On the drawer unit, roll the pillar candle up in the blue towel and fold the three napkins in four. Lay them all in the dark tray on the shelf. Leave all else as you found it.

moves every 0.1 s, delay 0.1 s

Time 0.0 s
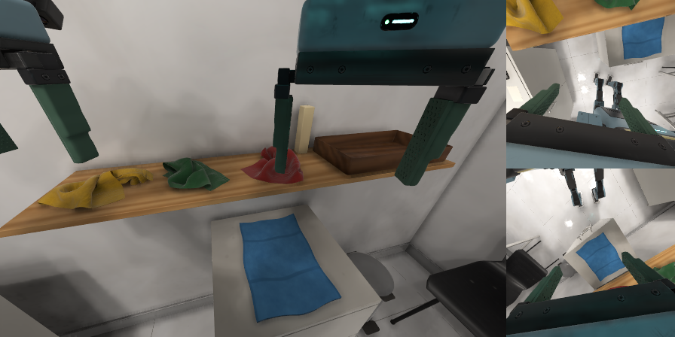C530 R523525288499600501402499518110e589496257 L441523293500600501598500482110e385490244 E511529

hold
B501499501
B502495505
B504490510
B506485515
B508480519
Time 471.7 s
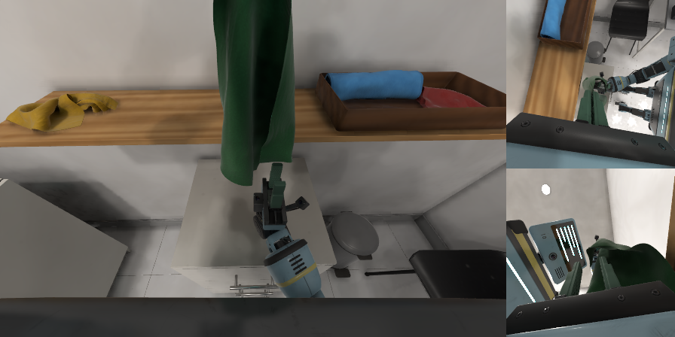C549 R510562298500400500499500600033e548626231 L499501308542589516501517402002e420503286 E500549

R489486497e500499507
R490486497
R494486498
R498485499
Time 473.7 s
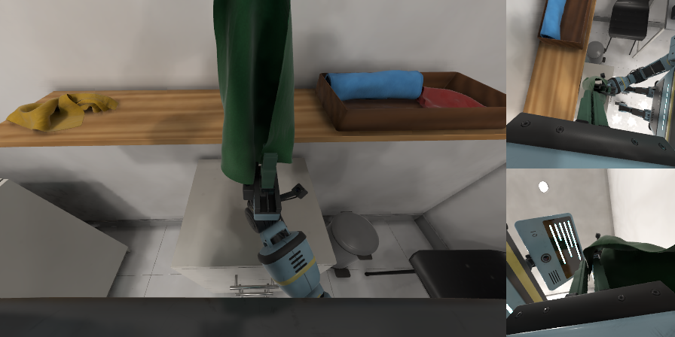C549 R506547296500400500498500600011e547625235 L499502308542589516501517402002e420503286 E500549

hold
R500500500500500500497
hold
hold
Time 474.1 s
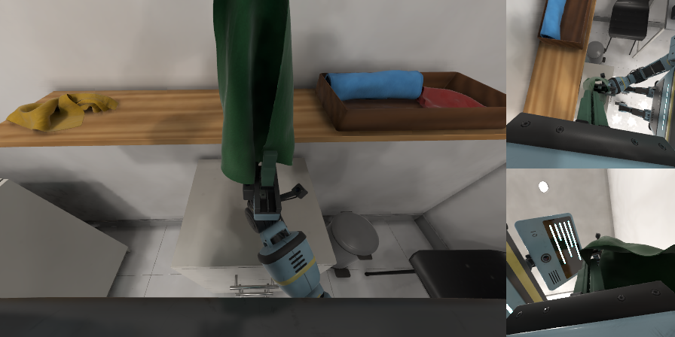C549 R506547296500400500498500600002e547625235 L499502308542589516501517402002e420503286 E500549

hold
R500500500500500500497
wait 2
R500500500500500500504
hold
R501500500500499498500 L500501500
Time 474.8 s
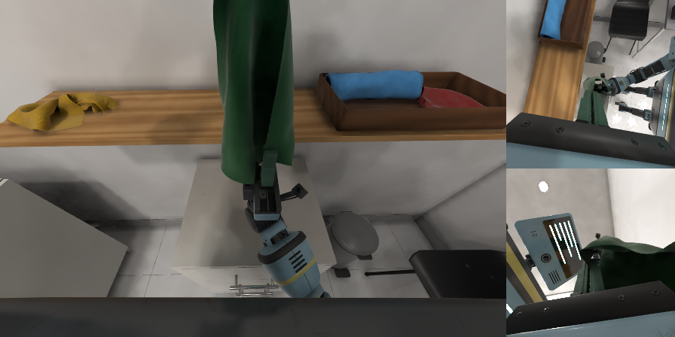C549 R506547296500400500498500600002e547625235 L499502308542589516501517402002e420503286 E500549

R505501500498495494500 L500504500
R509501500497492489500 L499508500499500500500
R510502500496490487500 L499509499
R510502500496490487500 L499509500
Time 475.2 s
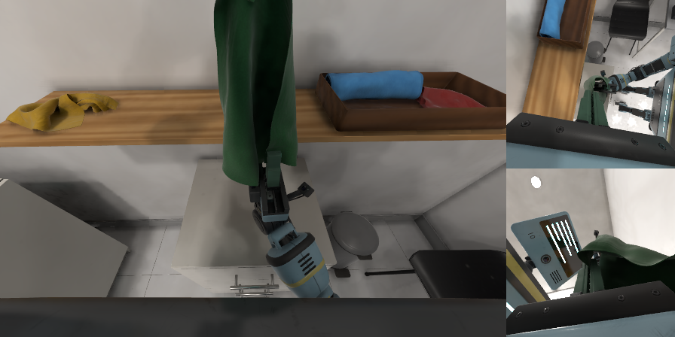C549 R508547296488401502490504599002e558626235 L499504308542589516501517401002e418505287 E500549

R510503500496490488500 L499508500500500499500
R509503500496491488500 L499508500499500499500
R509502500496490487500 L499509499
R510502499496490487500 L500509499
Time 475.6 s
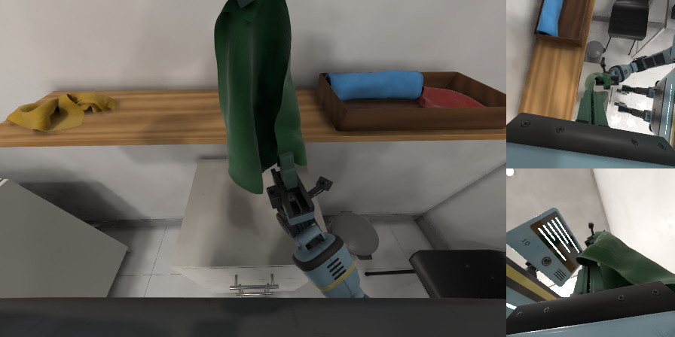C549 R512548297472404505479512597002e571626235 L499507308543589515501516401002e417507287 E500549

R510503499496490487500 L500508500
R510504499496491487500 L499508500499500500500
R510503499497491488500e543483508 L499509500
R510503499497490488500 L499509500
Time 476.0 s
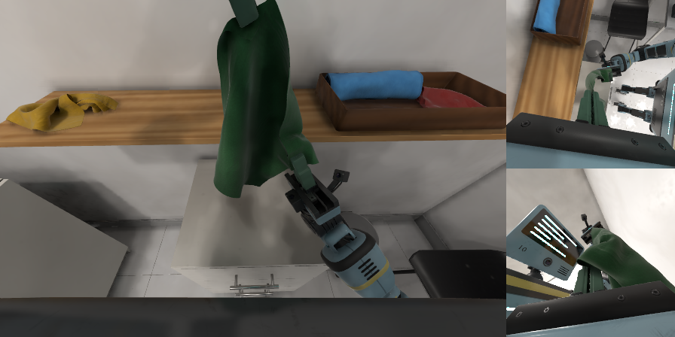C549 R517550296451413505468524592002e594620238 L498511307543589514501515401002e415510288 E500549

R509504499496490487500 L499508499
R510504499496491487500 L499508499499501499500
R510504498496491488500 L499509499
R510503499495490488500 L499509500
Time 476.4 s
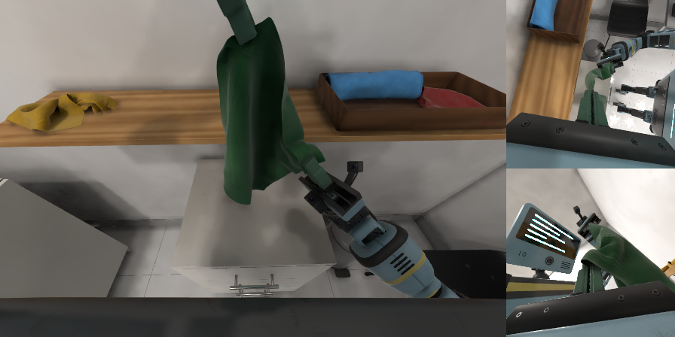C549 R521551296437423502461534586002e607612241 L498514307543589513501515401002e414512289 E500549

R509503500491491490500 L500510499499500500500
R508504500488493492500 L500511498
R507504500486493492500 L500512498499500499500
R508503500486493492500 L499511498
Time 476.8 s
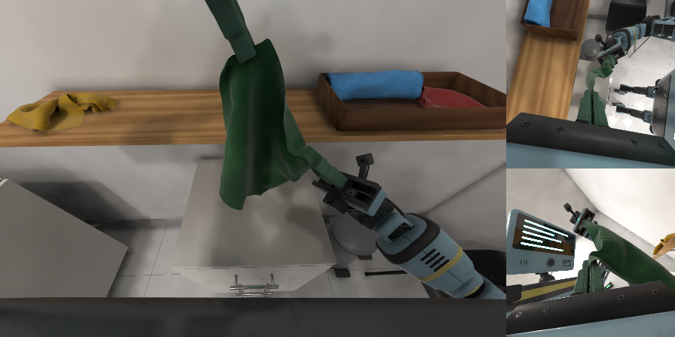C549 R525553296424435503457553573002e622600240 L498519307544589512501513401002e412516290 E500549

R508504501487493492500 L499511498e492505499
R508504501487493492500 L500511498499500499500
R508504500486493492500 L500511498
R508504499486493492500 L500512498
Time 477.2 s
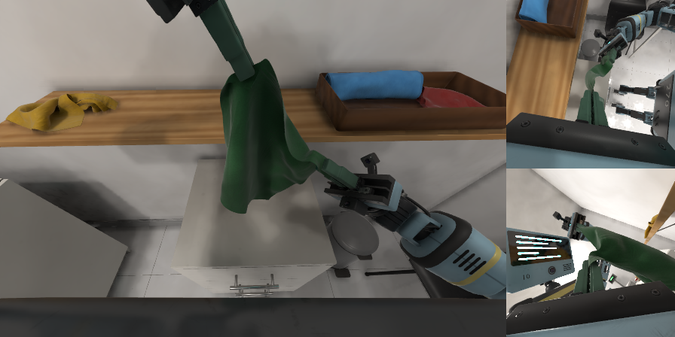C549 R529554296417444507458569558002e629592239 L498524306545588512501512401002e410518290 E500549

R508504499487494492500 L500512498
R508504500487494492500 L499512498499500499500
R508504500486493492500 L499511498
R508504499486493492500 L500511498499500499500
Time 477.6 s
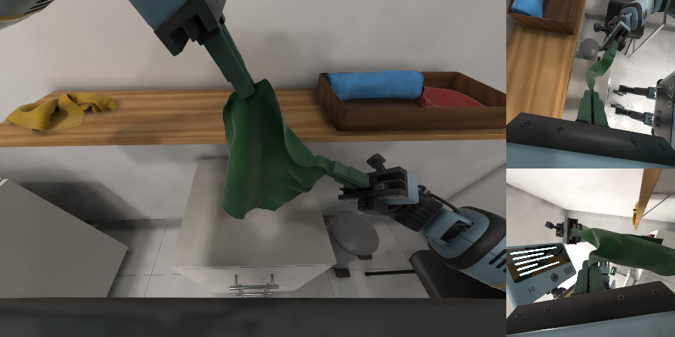C549 R532556296411456509462584538002e637580238 L498529305546588511501512401002e408521290 E500549

R508504499487493492500 L500511498
R508504499487493492500 L500511497499501500500
R509504499486493492500 L500511498499501499500
R509505499486493492500 L499512498
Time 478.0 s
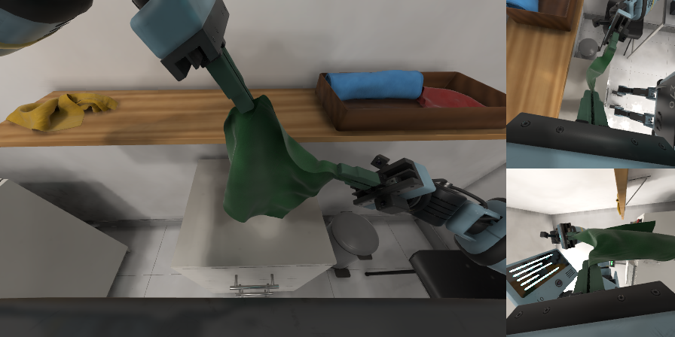C549 R536558296405469507470594516002e641569237 L498534304547588510501510401002e406525290 E500549

R509504499487493492500 L499511498
R508504498487493492500 L500511498499500500500
R509504498486493492500 L500511498499500499500
R508504499486494492500 L500512498499500499500
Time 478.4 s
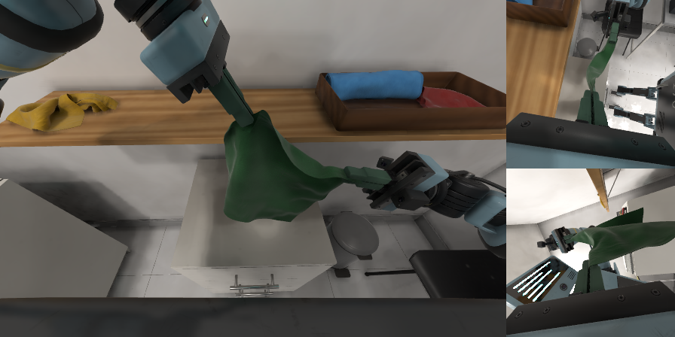C549 R540560295402481502481598494002e644562236 L497539303548587509501509400002e405528291 E500549

R506504499485497493500 L501512497
R505503500485500494500 L502511497
R505503500485501494500 L502511497
R505504500485501494500 L502512497499500499500
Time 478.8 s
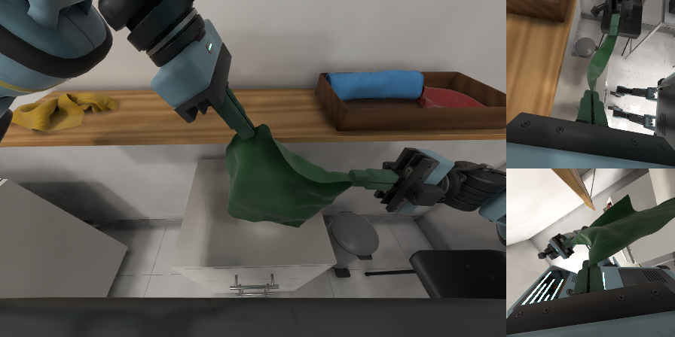C549 R543561295400493501493595469002e645556233 L498544302548587508501509400002e403532291 E500549

R504504500484501494500 L502512497
R504503500484501494500 L502511497e496504499
R505503499485501494500 L502511497
R505504499485501494500 L502511497499500499500
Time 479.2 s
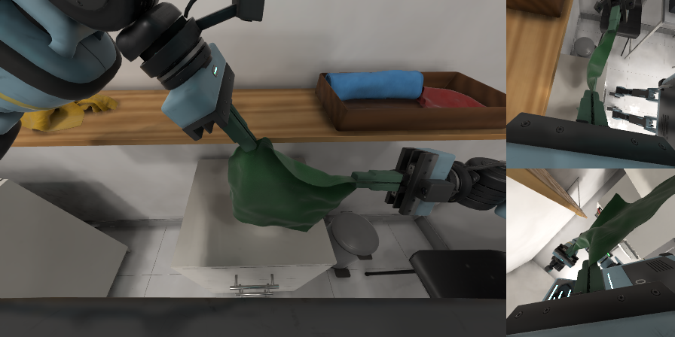C549 R545563295400501503499587450002e646553232 L499549301549587507501508400002e403535291 E500549

R505504500484501494500 L502512497
R505503500484501494500 L502511497
R505503499485501494500 L502511497
R505504499485502495500 L502511497
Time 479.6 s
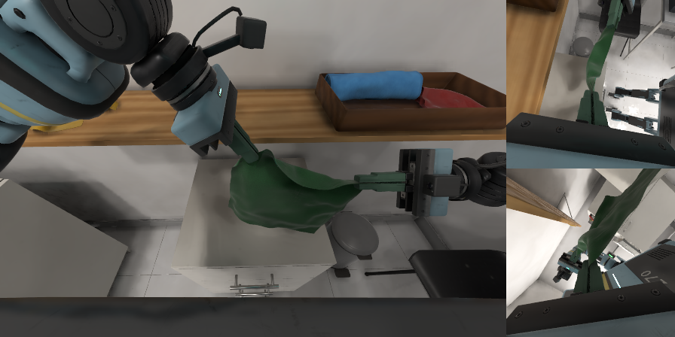C549 R547565295401511504506573432002e646551230 L500554299550586506501507400002e402538291 E500549

R505504499485502495500 L502512497499500499500
R505503499485501494500 L502512497
R505503499484501494500 L502512497
R506503499484501494500 L502511497
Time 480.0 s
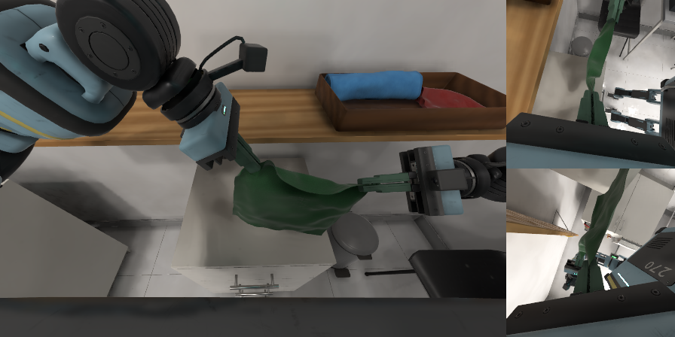C549 R550566294402520503509555417002e646549229 L501559298551586506501506400002e401541291 E500549

R506503499485501494500 L502511497499500499500
R506504499485502494500 L503512497
R506506500486503494500 L505516496
R508508500487505494500 L506520495499501500500
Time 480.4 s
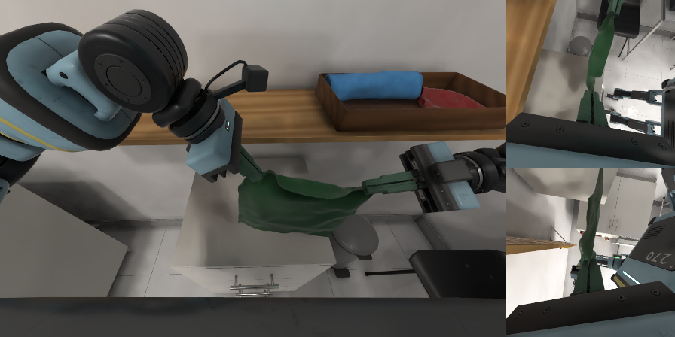C549 R552568294404529500511534406002e646549230 L502564297552585505502505400002e401544291 E500549

R508509500487505494500 L507520494499501499500
R508509499487505494500 L507520495
R508508499487506494500 L506520495499500499500e501509500
R507507500489505494500 L505517496
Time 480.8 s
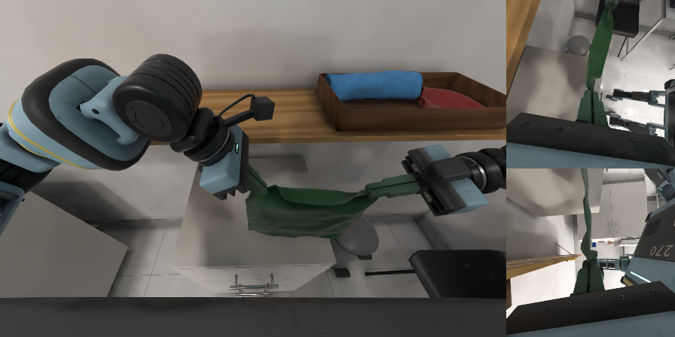C549 R556572294408539500505512401002e647547228 L505574294553585504501504400002e402550291 E500549

R504504500494502497500 L502509498
hold
L500500500
hold
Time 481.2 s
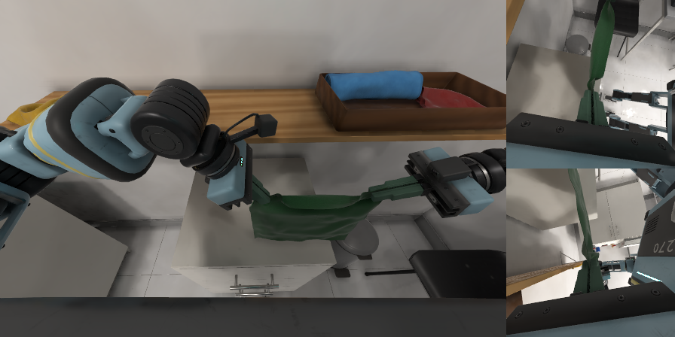C549 R557573294409542500502504400002e647547228 L506577293553585503501503400002e403551291 E500549

hold
hold
hold
hold
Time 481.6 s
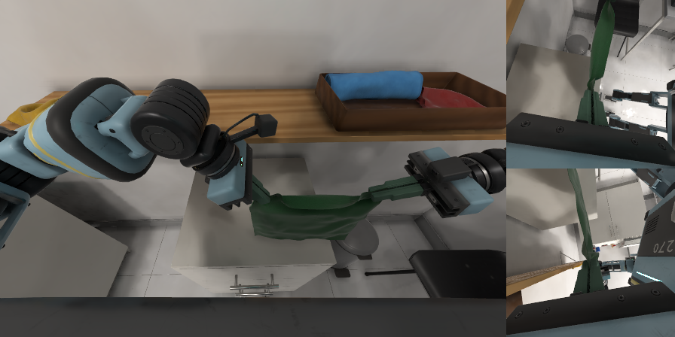C549 R557573294409542500502504400002e647547228 L506577293553585503501503400002e403551291 E500549

hold
hold
hold
hold
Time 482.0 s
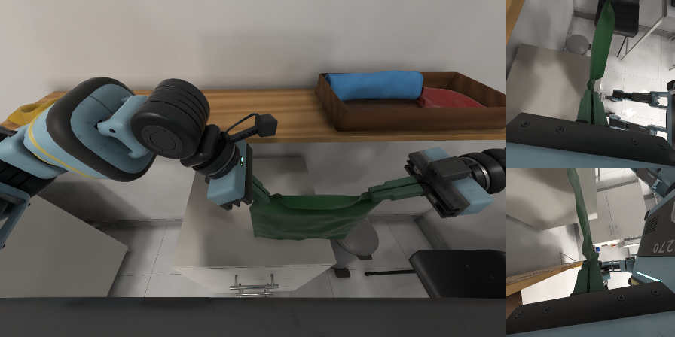C549 R557573294409542500502504400002e647547228 L506577293553585503501503400002e403551291 E500549

hold
hold
hold
hold
hold
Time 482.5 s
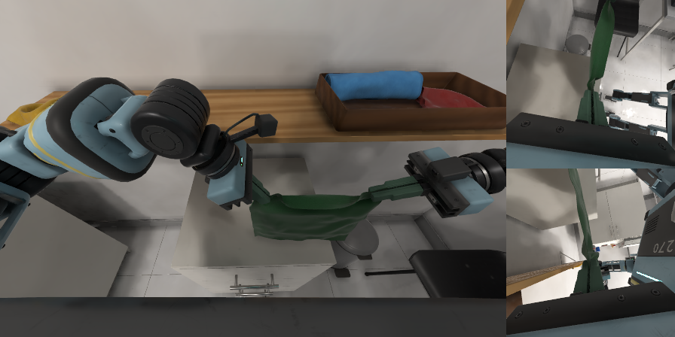C549 R557573294409542500502504400002e647547228 L506577293553585503501503400002e403551291 E500549

R502501499499500504500 L501501499
R503503498499500508500 L501502498
R504504498499500509500 L501502497501500500500
R504504498499500509500 L501502497
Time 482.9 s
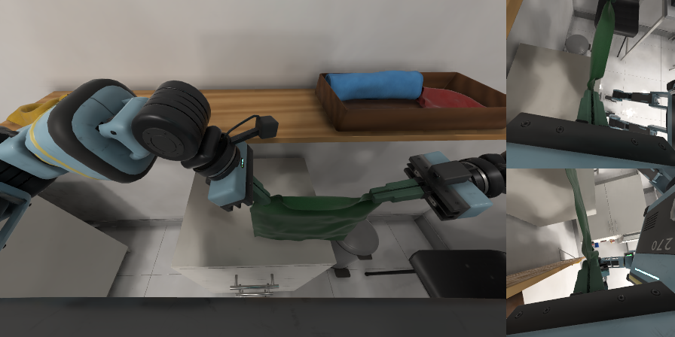C549 R558574293406535499502503400002e647547227 L506578293553585504501504400002e403552291 E500549

R505504498499500509500 L501502497
R505504497499500509500 L501502497
R504504498499500510500 L501502498
R504503498499500510500 L501502498
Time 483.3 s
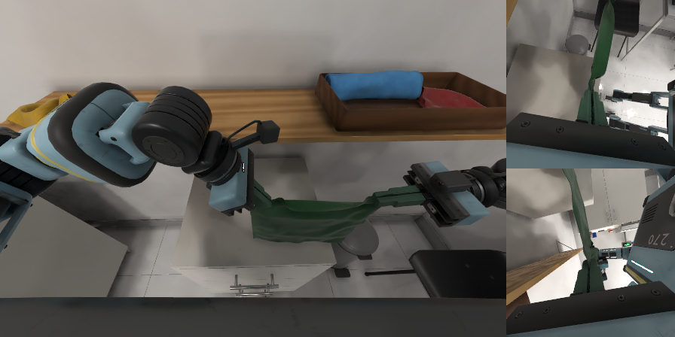C549 R560576292402520499501502400002e647547225 L507579292553585504501504400002e403552292 E500549

R504503498499500509500 L501502498501500500500
R504503498499500508500 L500501497
R503503498499500505500 L500501498
hold
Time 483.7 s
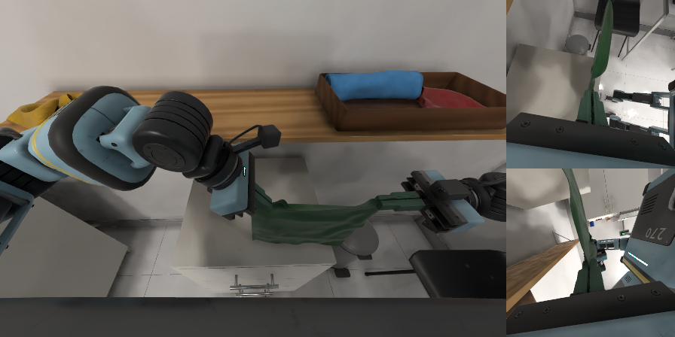C549 R562577291400509499501501400002e647548225 L507579291553585505501505400002e403552292 E500549

hold
R500499500500500500500
hold
R500500500
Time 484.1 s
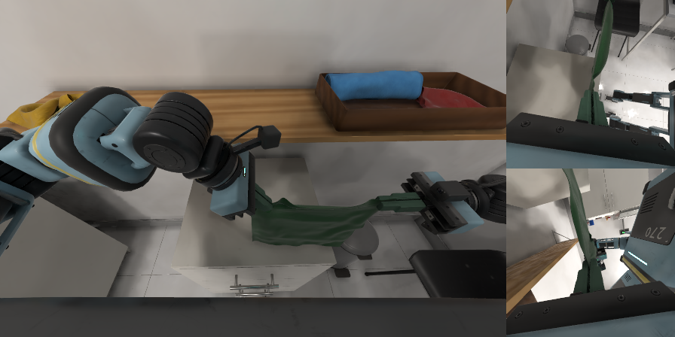C549 R562577291400509499501500400002e647548225 L507579291553585505501505400002e403552292 E500549

hold
hold
hold
R500507503 L500507502502500500500
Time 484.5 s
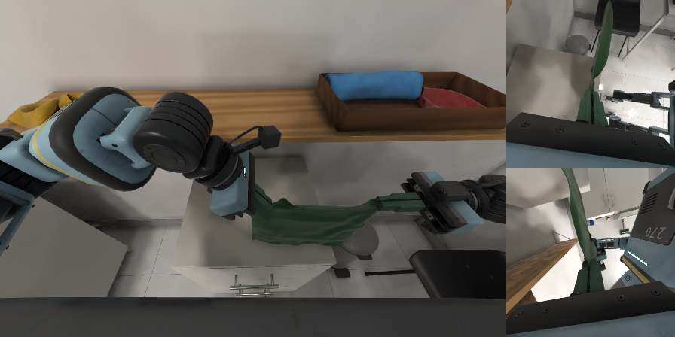C549 R562577291400509499501500400002e647548225 L507579291553585505501505400002e403552292 E500549

R500515506 L500515505504500500500
R500521511 L500521510507500500500
R500523516 L500523515510500500500
R500524518 L499524517512500500500
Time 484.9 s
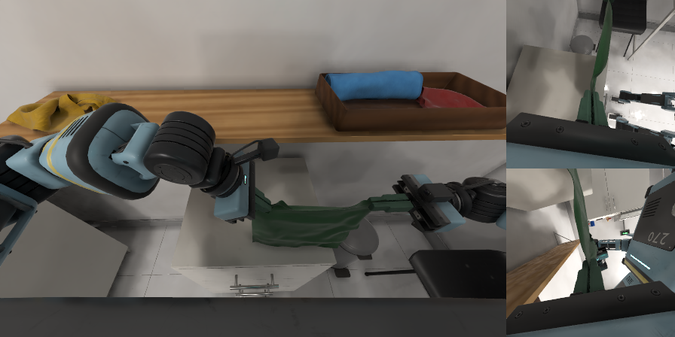C549 R562584295400509499501500400002e646552228 L507586294553584512501513401002e403555291 E500549

R500524518e494518519 L499523517512500500500
R500522519 L500522518511500500500
R500520521 L500521520511500501500
R500520522500500500500 L500520521511500500500
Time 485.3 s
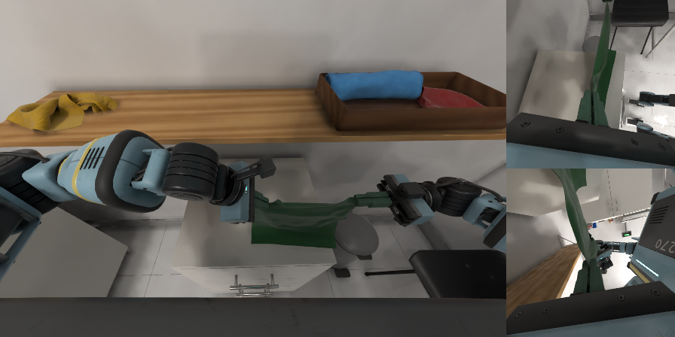C549 R562595304400509498502500400002e643562238 L507597303553580527501532405002e402562289 E500549

R500520523 L500520520510500500500
R500520522502500500500 L499520520509499500500e498509497
R500520522503501500500 L500519521508499500500
R500519522503501500500 L500519521507500500500
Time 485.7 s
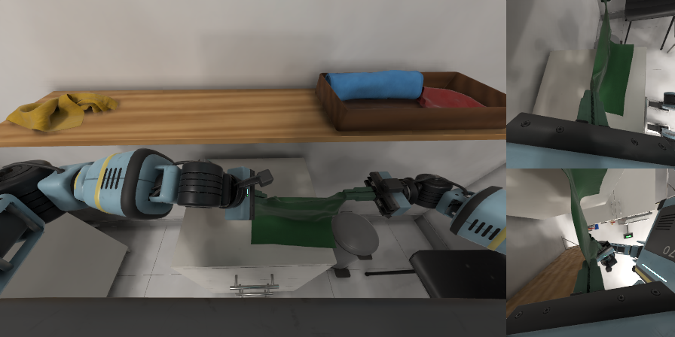C549 R562602312400508498502502400002e639568244 L507605310552577537501543410002e401566288 E500549

R500519522504500500500 L500519521507500500500
R499519522504500500500 L500519521507500500500
R499519522504500500500 L500519521507500500500
R500518522504501499500 L500518520506500500500
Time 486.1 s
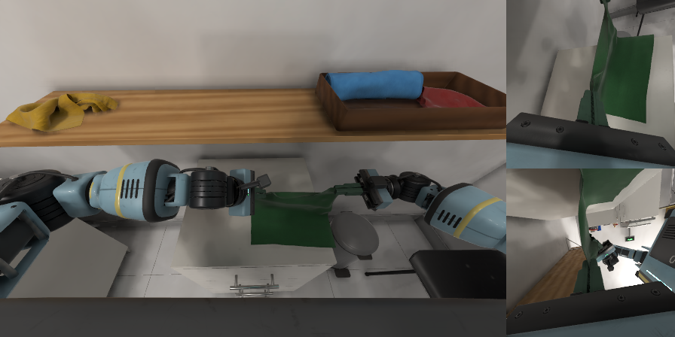C549 R561612323400508499502508400002e631578254 L507614321552572546500553415002e402572286 E500549

R500517521504501499500 L500516520506500500500
R500516520504500500500 L500516520505500500500
R500516520504500500500 L499516520505500500500
R500516521504500500500 L499516520505500499500
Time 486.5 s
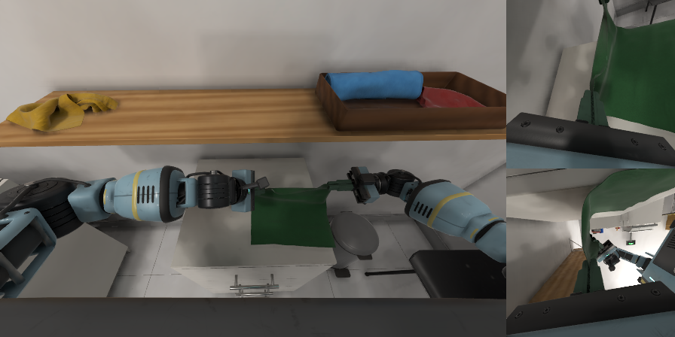C549 R561618331400508499502514401002e625582260 L507620329552569550500559419002e403575285 E500549

R500515520503501500500 L500515518504500500500
R499510512502501500500 L500509511502499500500
L500502504
L500499500501500500500
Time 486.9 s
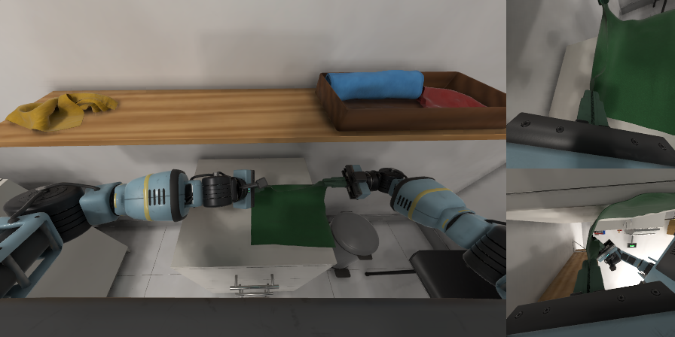C549 R561623337400508500501518402002e617586267 L507626334552566554501562422002e404578284 E500549

hold
hold
hold
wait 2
R500498491506500500500 L499499492497500500500e498495501
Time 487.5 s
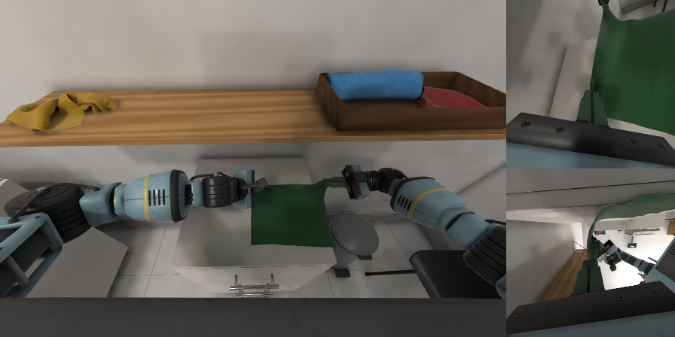C549 R561623337400508500501518402002e617586267 L507625335552566554500563422002e404578285 E500549

R500496481511500500500 L499499484494500500500e496494501
R501495476514500500500 L500498480493500500500e496496500
R501496476514500500500 L500499479493500500500e497498499
R501499479513500500500 L499500482e497500498
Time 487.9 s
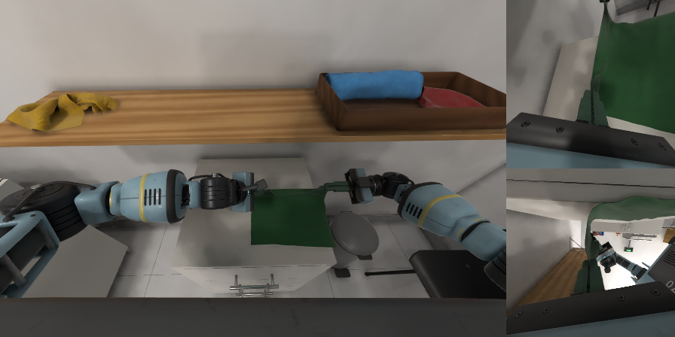C549 R561622331400508501501531405002e623585261 L506625329553569549501557418002e403577285 E500549

R500502481513500500500 L499503485498500500500
R500504482512500500500 L499505486
R501503482512500501500 L500504486499500500500
R501504481512500501500 L500504485
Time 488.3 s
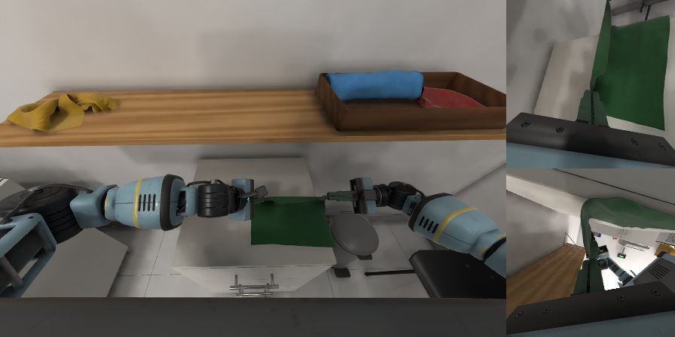C549 R561622322400508503501549413002e628584252 L506626322553571546501554416002e402578284 E500549

R501504482512500500500e509496486 L499504486
R500507483512500500500 L499507487
R500510484511500500500 L500509487
R501512485511501500500 L500509487
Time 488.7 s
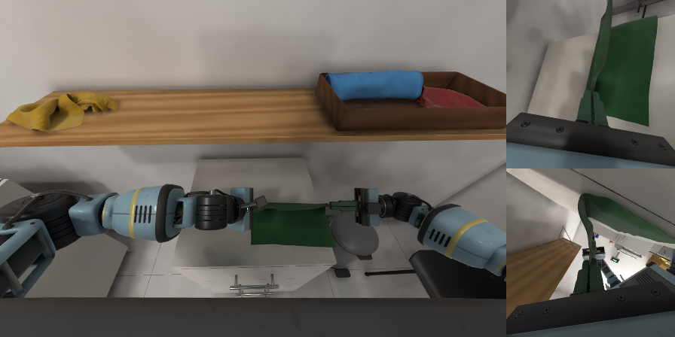C549 R561625313400506504501565424002e632584245 L506628315553572546501553415002e401582281 E500549

R501512485511501500500 L500509487
R500511485511500500500 L500510488
R500510486510500500500 L500510489
R500507491506500500500 L500505493
